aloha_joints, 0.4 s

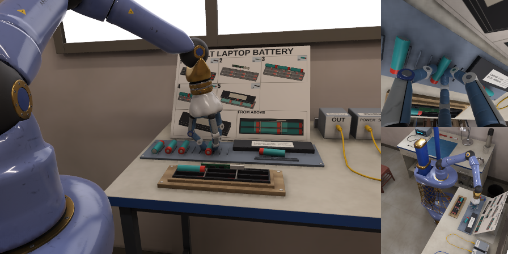R joints -21 56 -56 97 48 50 38, 534 -185 20, 1 -17 -99, 1 -99 17, 9, tips 0 -25 146, 6 3 146, -5 3 147. Torso joints 477. Base. Camera -195 -334 315, 91 27 -31, 26 -96 -5
[-0.362, 0.984, -0.980, 1.692, 0.839, 0.874, 0.662, 0.07, 0.000, -0.025, 0.146, 0.006, 0.003, 0.146, -0.005, 0.003, 0.147, 0.477, 0.000, 0.000, 0.000]

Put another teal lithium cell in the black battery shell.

[-0.386, 0.888, -1.007, 1.740, 0.768, 0.872, 0.553, 0.00, 0.000, -0.014, 0.142, -0.006, -0.003, 0.137, 0.009, -0.005, 0.137, 0.477, 0.000, 0.000, -0.001]
